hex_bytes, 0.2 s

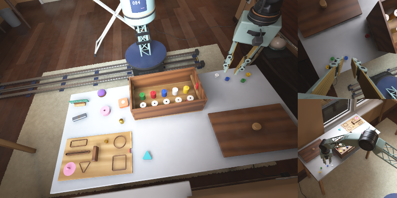R 347 534 485, -2 100 0, -91 -2 41, 34. Camera 1363, -9 84 53, 99 10 0

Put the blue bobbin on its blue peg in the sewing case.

7DB7D28DD8037FC7F3CE7
